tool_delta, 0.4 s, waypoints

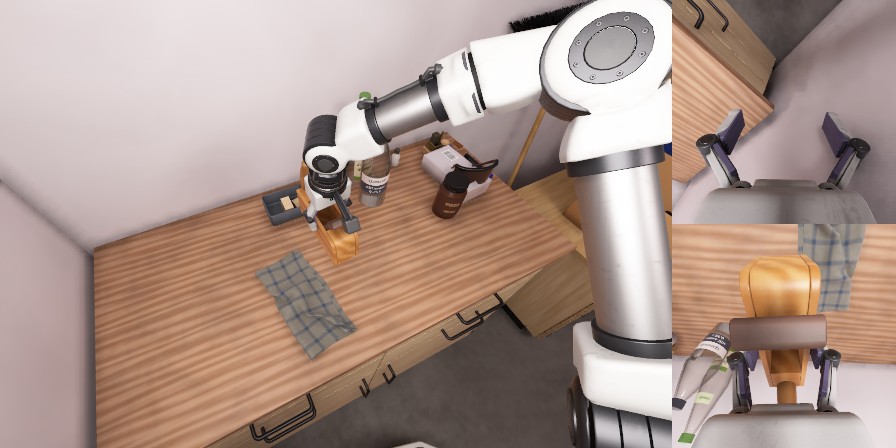R -12 510 405, -1 99 15, -88 6 -47, 60. L -348 596 -118, 0 100 0, -32 0 -95, 96. Camera 744, 1 80 60, 100 -1 0

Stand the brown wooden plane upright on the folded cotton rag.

R566595594492498487480 L500500500500500500500
